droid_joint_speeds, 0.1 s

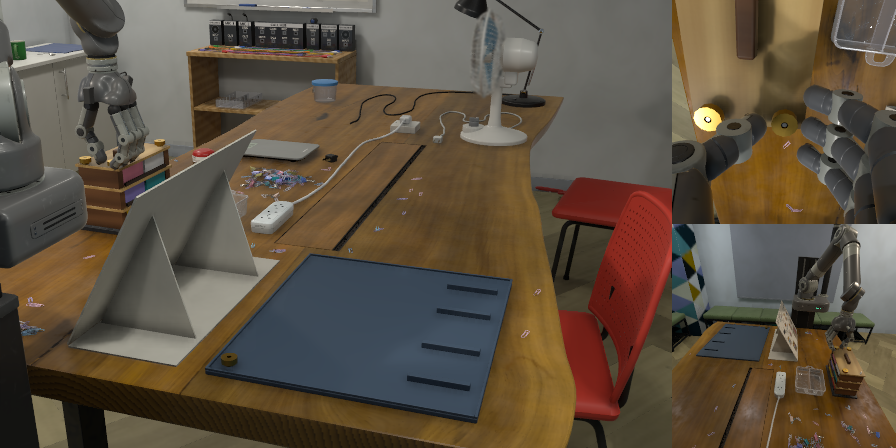R joints -42 34 -32 105 9 55 73, 570 152 176, 0 0 -100, 2 -100 0, 31, tips 0 -28 176, 30 25 178, 0 26 178, -30 25 178. Torso joints 752. Base. Camera -765 -787 609, 89 30 -35, 32 -95 0

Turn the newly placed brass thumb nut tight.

[0.02, 0.01, 0.02, -0.01, -0.01, 0.00, -0.08, 0.80, 0.000, 0.000, 0.000, 0.000, 0.000, 0.000, 0.000, 0.000, 0.000, 0.000, 0.000, 0.000, 0.000, 0.000, 0.000, 0.00]
